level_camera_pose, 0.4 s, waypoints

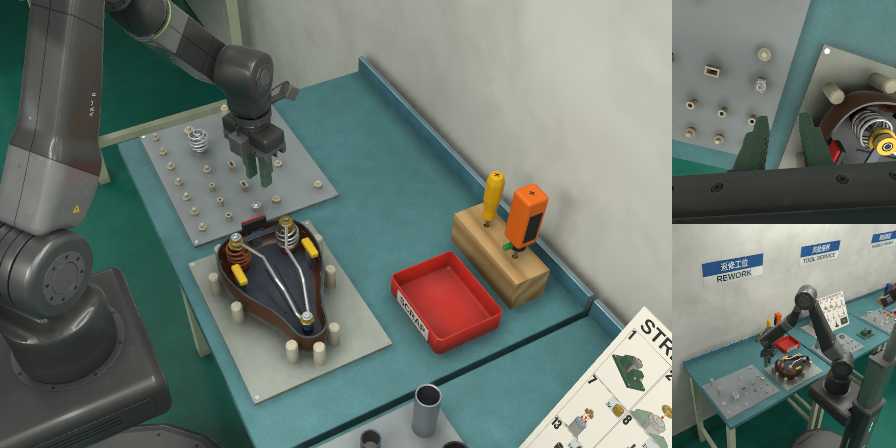R -154 880 986, 0 100 0, 75 0 -66, 28. Base. Camera 1002, -1 72 70, 100 1 0
R461720496500600500575500434028 B500500500

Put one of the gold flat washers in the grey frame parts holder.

R467716486500600500598500480028
